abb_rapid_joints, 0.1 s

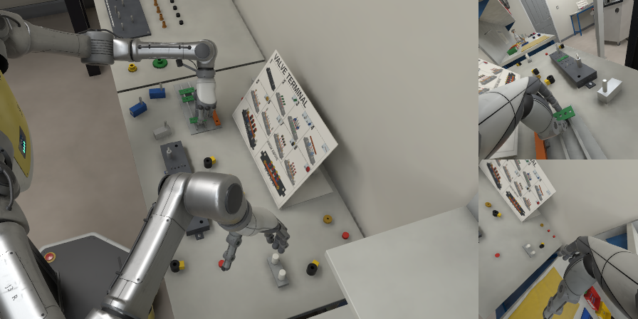R joints 33 85 -24 128 71 -84 32, 539 -433 369, -17 -25 -95, 95 20 -23, 104, tips 9 -10 133, 25 112 135, 6 113 135, -11 113 131. L joints 37 32 -28 69 84 -90 -69, 606 238 40, -21 -1 -98, 7 100 -3, 9, tips 16 -33 134, 17 -68 135, 7 -48 68, -11 -46 60. Torso joints 840. Base. Camera 371 -798 1221, 21 56 -80, 94 -33 2
T_ROB_R: MoveAbsJ [33.2,85.1,-23.7,128.0,70.8,-83.9,32.2], vmax, fine, tool0;
T_ROB_R: g_MoveTo 103.7;
T_ROB_R: Set_thumb [8.7,-10.1,133.0];
T_ROB_R: Set_index [24.9,112.4,134.9];
T_ROB_R: Set_middle [6.5,112.8,135.3];
T_ROB_R: Set_ring [-11.4,113.2,131.3];
T_ROB_L: MoveAbsJ [37.2,31.7,-27.6,69.0,83.9,-90.1,-68.9], vmax, fine, tool0;
T_ROB_L: g_MoveTo 9.1;
T_ROB_L: Set_thumb [15.7,-32.9,133.5];
T_ROB_L: Set_index [17.3,-68.2,134.9];
T_ROB_L: Set_middle [7.3,-48.2,68.1];
T_ROB_L: Set_ring [-11.1,-46.1,60.1];
Set_torso [840.4];
Set_base [0.0,0.0,0.0];

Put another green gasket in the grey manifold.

T_ROB_R: MoveAbsJ [33.1,85.2,-23.6,128.0,70.8,-83.8,32.2], vmax, fine, tool0;
T_ROB_R: Set_thumb [8.8,-9.9,133.1];
T_ROB_R: Set_index [24.9,112.2,134.9];
T_ROB_R: Set_middle [6.5,112.7,135.4];
T_ROB_R: Set_ring [-11.4,113.0,131.4];
T_ROB_L: MoveAbsJ [35.8,32.3,-27.1,77.7,83.8,-90.7,-61.4], vmax, fine, tool0;
T_ROB_L: g_MoveTo 0.0;
T_ROB_L: Set_thumb [15.7,-44.9,130.0];
T_ROB_L: Set_index [18.3,-56.7,131.4];
T_ROB_L: Set_middle [7.3,-48.6,68.1];
T_ROB_L: Set_ring [-11.1,-46.0,60.2];
Set_base [-0.2,0.2,0.0];
